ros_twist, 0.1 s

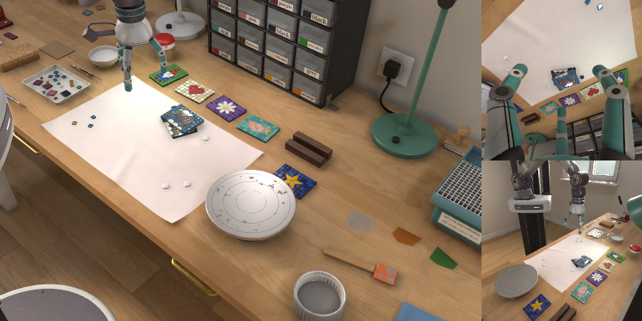R 351 322 939, 0 -1 -100, 29 96 -1, 97, tips 0 -58 125, 47 27 127, -47 27 127. Camera 494 -616 1561, 7 72 -69, 100 -7 2

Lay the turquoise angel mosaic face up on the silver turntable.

twist: {linear: {x: 0.156, y: 0.030, z: -0.177}, angular: {x: 0.00, y: 0.01, z: -0.69}}
gripper: {position: 0.116}
thumb: {thumb_x: 0.000, thumb_y: 0.000, thumb_z: 0.000}
index: {index_x: 0.000, index_y: 0.000, index_z: 0.000}
middle: {middle_x: 0.000, middle_y: 0.000, middle_z: 0.000}
